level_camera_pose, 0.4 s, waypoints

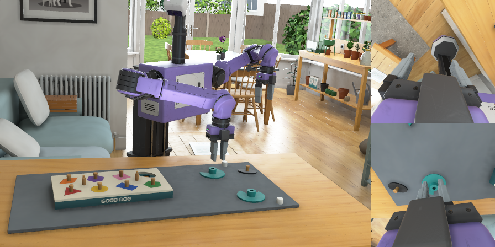R 149 557 1596, -1 100 -1, -93 -1 -36, 26. L 390 429 2091, 0 100 0, -66 0 -75, 94. Base. Camera 658, 1 26 96, 100 -5 0
R537639649499600499407499464026 L597607773500600500434500425094 B500500500

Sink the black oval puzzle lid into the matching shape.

R569647671501600500419500441026
